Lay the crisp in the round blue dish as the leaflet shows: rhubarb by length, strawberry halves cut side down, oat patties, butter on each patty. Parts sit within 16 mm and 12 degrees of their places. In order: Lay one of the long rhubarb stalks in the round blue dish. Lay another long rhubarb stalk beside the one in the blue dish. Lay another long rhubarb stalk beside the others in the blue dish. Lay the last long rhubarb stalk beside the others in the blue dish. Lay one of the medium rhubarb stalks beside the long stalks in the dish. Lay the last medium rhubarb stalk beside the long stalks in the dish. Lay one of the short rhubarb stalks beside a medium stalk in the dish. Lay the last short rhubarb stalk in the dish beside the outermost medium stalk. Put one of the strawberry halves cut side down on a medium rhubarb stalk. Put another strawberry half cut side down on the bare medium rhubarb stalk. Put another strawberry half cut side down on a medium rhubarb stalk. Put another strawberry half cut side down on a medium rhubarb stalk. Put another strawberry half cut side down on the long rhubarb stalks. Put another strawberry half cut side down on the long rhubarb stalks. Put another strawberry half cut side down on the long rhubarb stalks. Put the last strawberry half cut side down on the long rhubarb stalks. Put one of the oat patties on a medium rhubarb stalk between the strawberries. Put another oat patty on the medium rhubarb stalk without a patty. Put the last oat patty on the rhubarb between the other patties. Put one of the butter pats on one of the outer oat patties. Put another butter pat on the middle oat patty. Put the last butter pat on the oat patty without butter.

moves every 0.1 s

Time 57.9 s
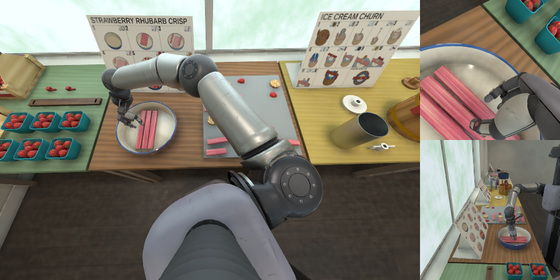C567 R425629323541590485409540490019t512518605i513561606m506537558r492535551e495559314 E474567

R540482495494481508500m500499504r500499505
R546487493493479509500m500499503
R549491492493479509500e555498522
R549493492493478509500m500500501r500500501
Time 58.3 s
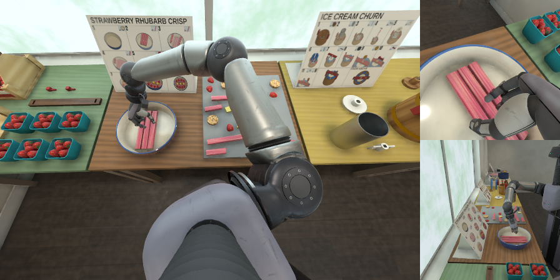C567 R439625321535593487410529467019t512517605i513562606m506536561r492534555e511554321 E474567

R550495492494478509500
R550496493495478509500
R550497492495478509500
R549498492495477508500
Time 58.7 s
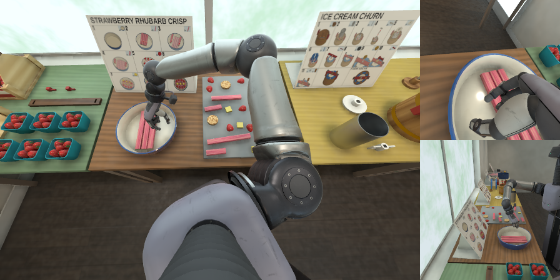C567 R455624319528596490419518444019t512517605i513562606m506536562r492534555e528556325 E474567

R549499492495477508500
R549500493496477507500e544511500
R550500492496477507500
R550499492497477507500
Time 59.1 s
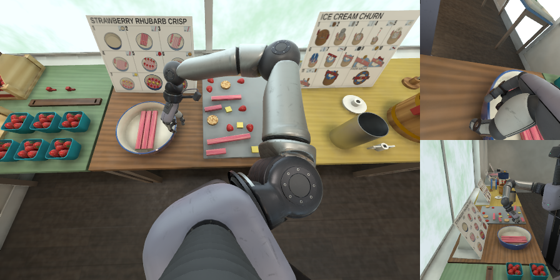C567 R471624316521597492435508424019t512517605i513562606m506536562r492534555e542559325 E474567

R550499493497477507500
R549499493498477507500
R549500492498477507500
R549500492498476507500
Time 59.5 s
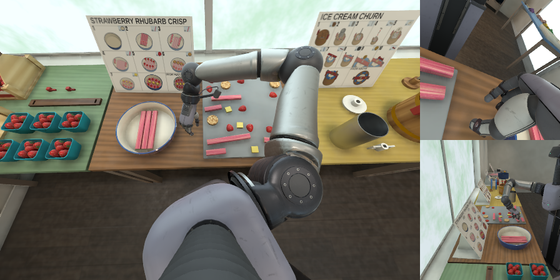C567 R487624314514599495457502410019t512517605i513562606m506536562r492534555e555560322 E474567

R549500492498476507500
R549501492499476506500
R549502493500477506500
R548504493500477506500e535509481
